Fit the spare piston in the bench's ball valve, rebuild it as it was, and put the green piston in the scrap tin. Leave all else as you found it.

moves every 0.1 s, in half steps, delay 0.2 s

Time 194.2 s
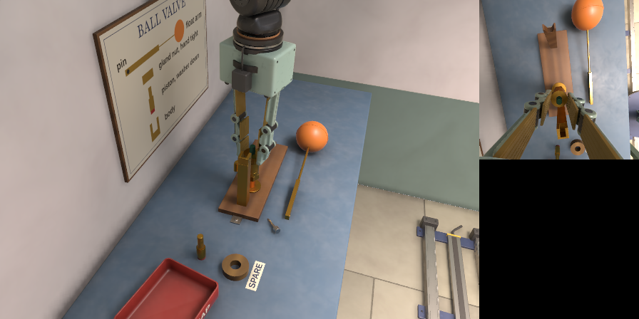C538 R508629425500600500587500451037e566471352

R500496500500416500500
R500494500500416500500
R500492500500416500500
R500492500500422500500
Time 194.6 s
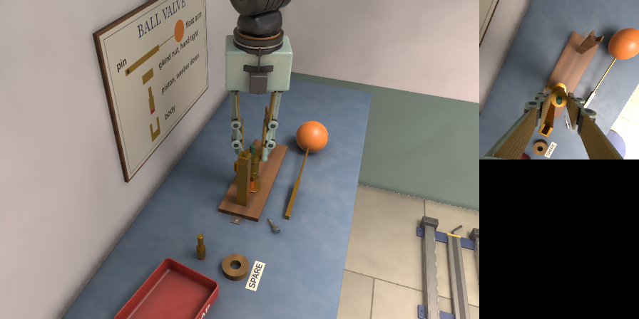C538 R508629425500600500600500510037e566471352

R500492500500450500500
hold
hold
hold
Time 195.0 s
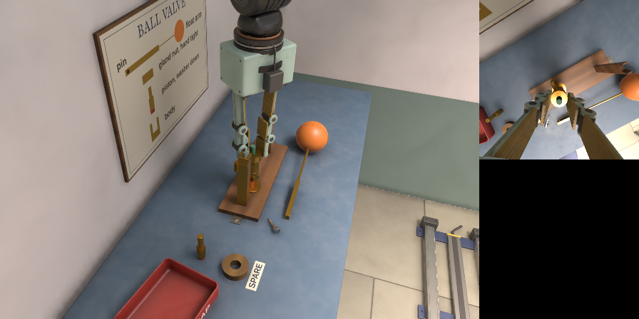C538 R508629425500600500582500557037e566471352

R500496500500500500510
R500500500500498500506
hold
R500504500498506500500
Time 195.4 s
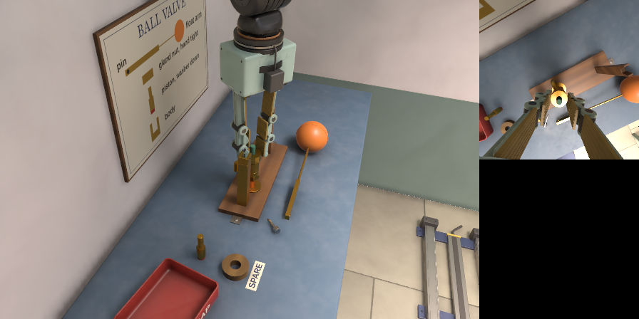C538 R508629425500600501581500558041e566471352

R500502500498536500500
R500500500500566500500
R500500498500582500500
R500500498500584500500
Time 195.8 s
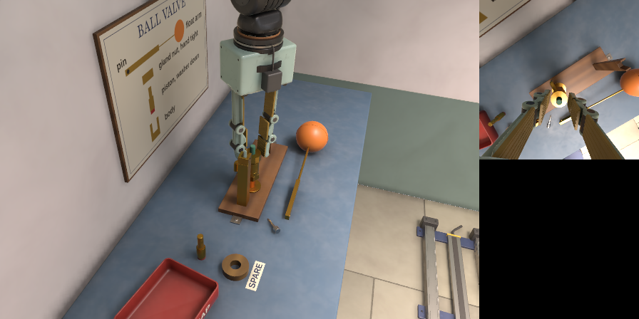C538 R508629425500600500589500545043e566471352

R502502500500584500500
R500500500500584500500
R500500500500584500500
R500500500500584500500
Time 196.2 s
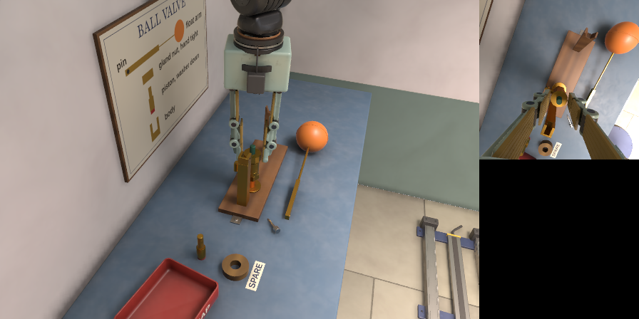C538 R508629424500600500599500486043e566471352

R500500500500584500500
R500500500500584500500
R500500500500584500500
R500500500500584500500
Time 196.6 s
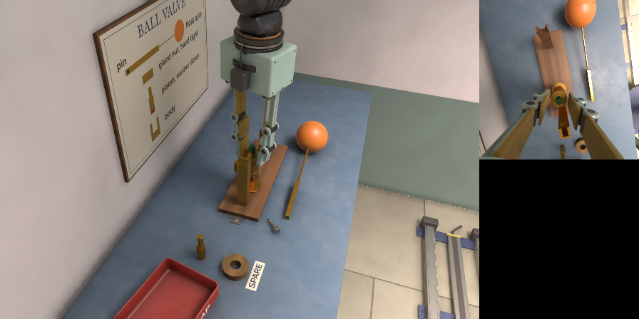C538 R508629425500600500573500432043e566471352

R500500500500566500484
R500500500500534500500
hold
hold
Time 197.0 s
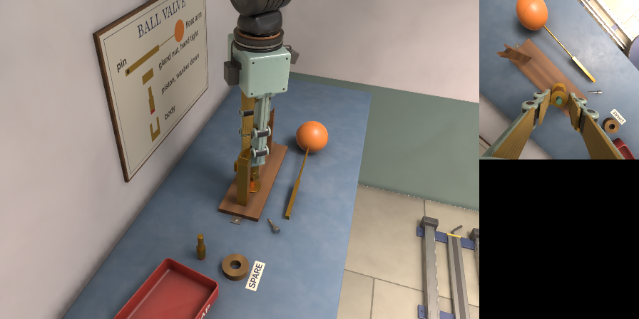C538 R508629425500600500530500405043e566471352

R500500500500480500500
R500500500500448500500
R500500500500424500500
R500500500500416500500
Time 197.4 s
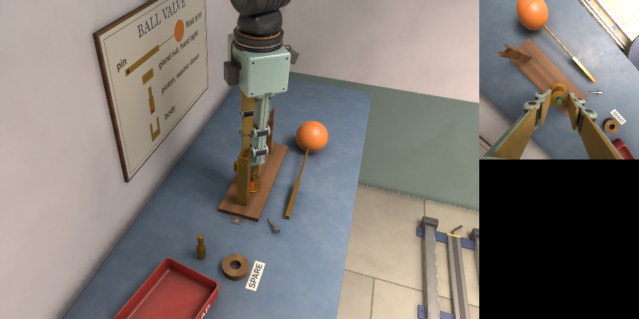C538 R508629425500600500538500407038e566471352

R500500500500416500500
R500500500500416500500
R500498500500416500500
R500498500500416500500
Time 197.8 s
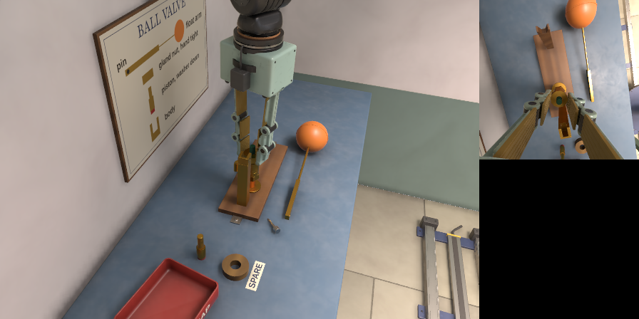C538 R508629425500600500583500445038e566471352

R500496500500416500500
R500494500500416500500
R500494500500416500500
R500492500500416500500
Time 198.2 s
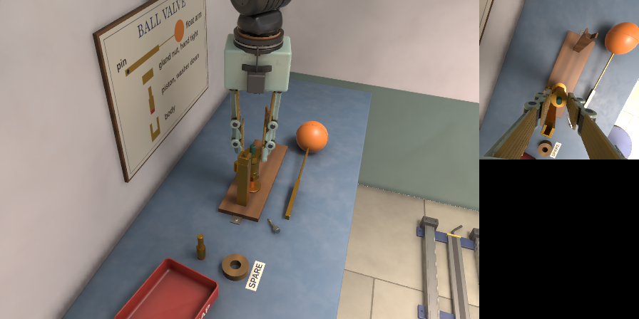C538 R508629425500600500600500502038e566471352

R500492500500422500500
R500492500500450500500
hold
hold
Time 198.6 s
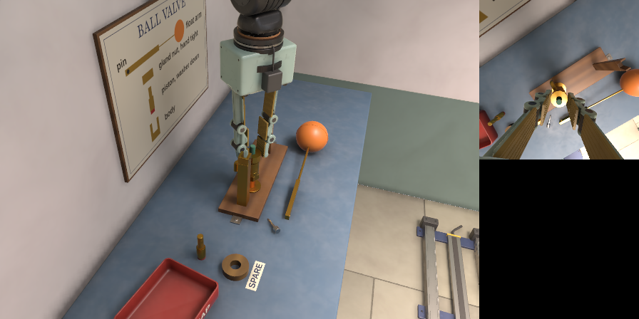C538 R508629425500600500583500555038e566471352

R500492500500500500500
hold
R500492500500500500510
R500496500500500500506
R500500498500498500500
hold
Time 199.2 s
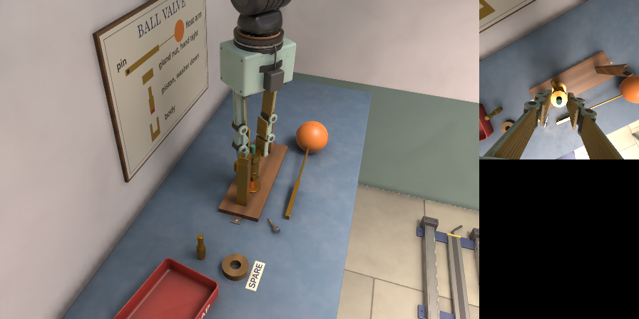C538 R508629425500600500581500558039e566471352

R500506500500506500500
R500500500500536500500
R500502500500566500500
R500502500500582500500
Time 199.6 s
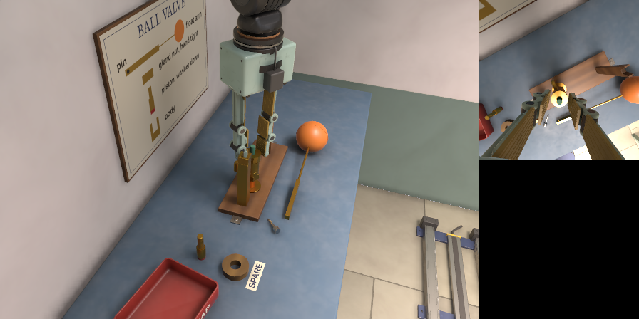C538 R508629425500600500582500558044e566471352

R502500500500584500500
R500500500500584500500
R500500500500584500500
R500500500500584500500
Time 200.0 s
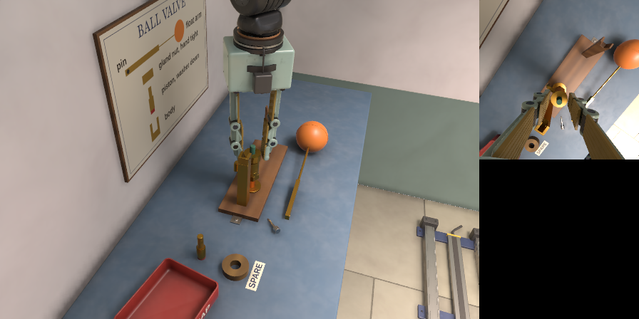C538 R508629425500600500600500509044e566471352

R500500500500584500500
R500500500500584500500
R500500500500584500500
R500500500500584500500
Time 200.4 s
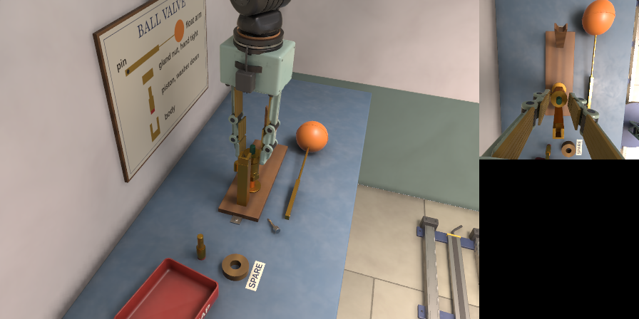C538 R508629425500600500587500451044e566471352

R500498500500584500500
R500500500500566500484
R500500500500534500500
hold
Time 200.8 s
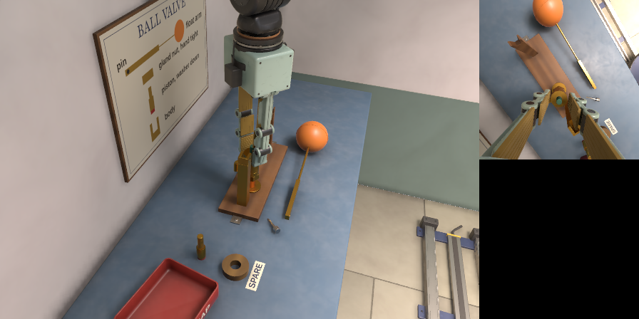C538 R508629425500600500543500410044e566471352

hold
R500500500500480500500
R500500500500448500500
R500500500500424500500
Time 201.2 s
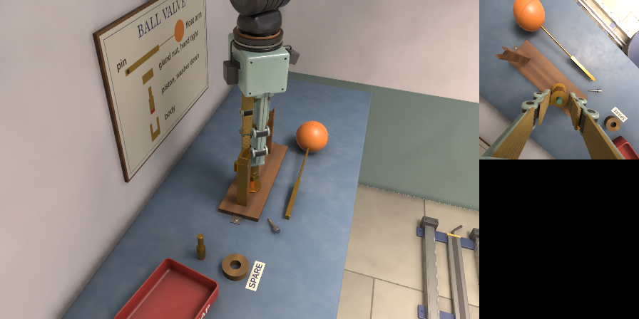C538 R508629425500600500529500404040e566471352

R500500500500416500500
R500500500500416500500
R500500500500416500500
R500498500500416500500
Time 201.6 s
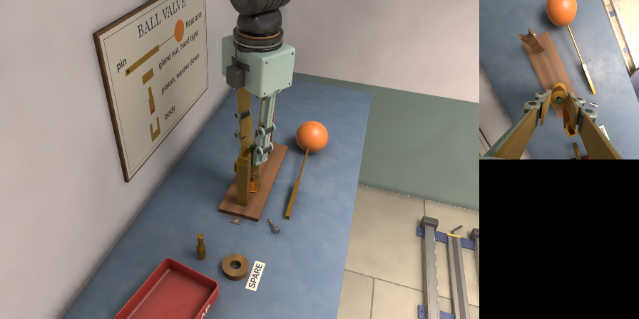C538 R508629425500600500569500427037e566471352

R500498500500416500500
R500496500500416500500
R500496500500416500500
R500496500500416500500
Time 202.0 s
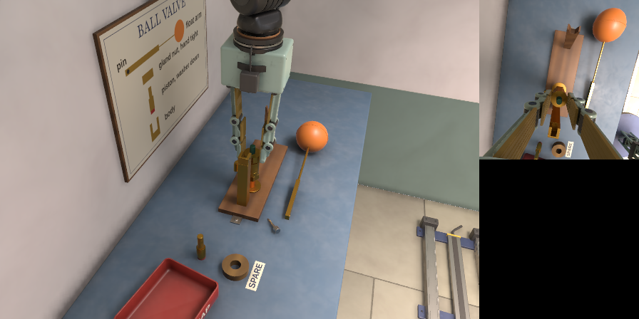C538 R508629425500600500598500479037e566471352

R500498500500418500500
R500498500500422500500
R500498500500450500500
R500498500500480500500
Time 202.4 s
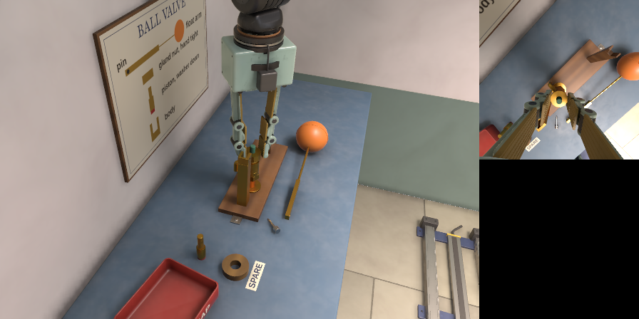C538 R508628425500600500592500539037e566471352

hold
hold
R500490500500508500500
R500480500500518500500
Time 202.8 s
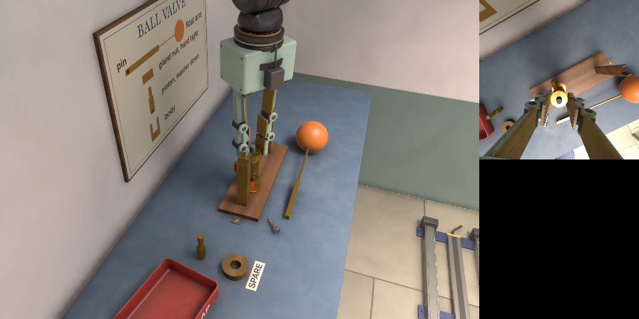C538 R508628425500600500581500558037e566470351

R500468500500528500500
R500460500500534500500
R500452500498534498500
R501448504498530498500
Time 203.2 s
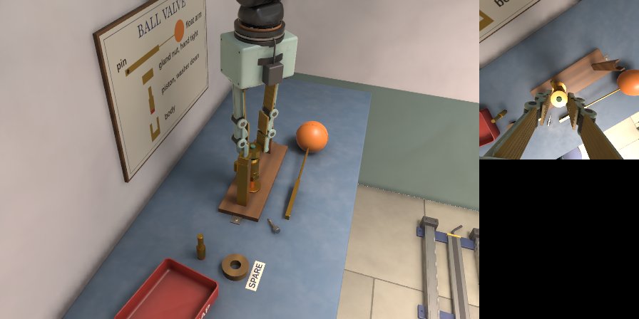C538 R508625425500600501587500549037e567469350

R504462514498528500500
R510480525500530500500
R514514540500532500500
R517546548500536500500
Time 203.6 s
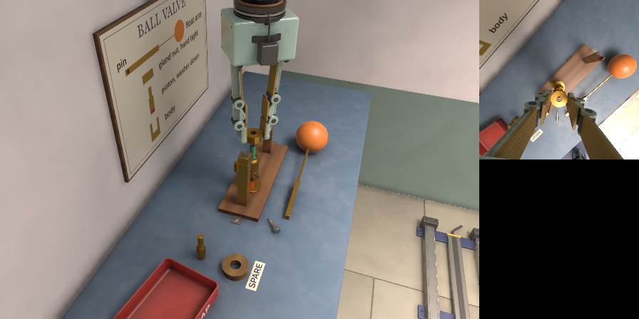C538 R508615426500600500596500528037e569465348

R517578552500538500500
R515590548502538500500
R512594539504536499500
R510590527504536501500
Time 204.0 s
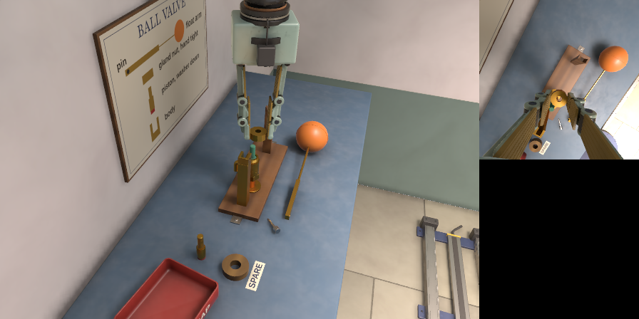C538 R512623435501600498600500503037e569473356

R506576515504532501500
R503562508504526501500
R501544504504518499500
R500526502502512500500
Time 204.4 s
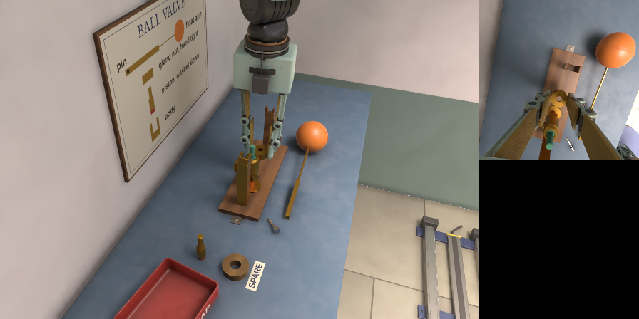C538 R514641441500600499597499477037e567485364

R500512500
hold
hold
hold
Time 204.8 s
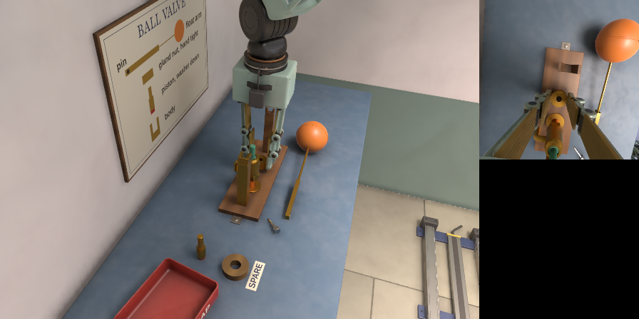C538 R514647441501600500595499468037e566489366

hold
R500506498
R500512498
R500514500502500502500
R500512500502500502512
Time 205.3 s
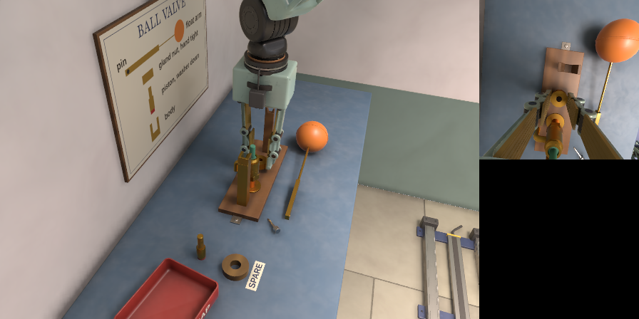C538 R514648441501600500595499468037e566489366

hold
hold
hold
hold
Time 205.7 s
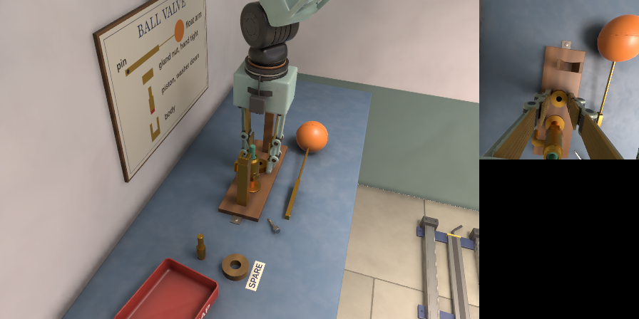C538 R514650441500600501595500468045e566490366

hold
R500490500
R500476500500500500477
R497452496
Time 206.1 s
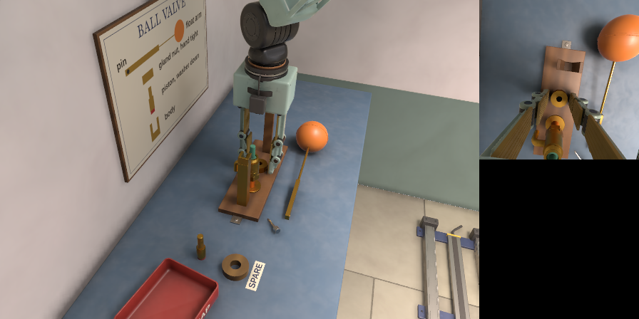C538 R514650441500600501595500468049e566489366

R496434488
R492418475
R487410465
R486410456498500498500
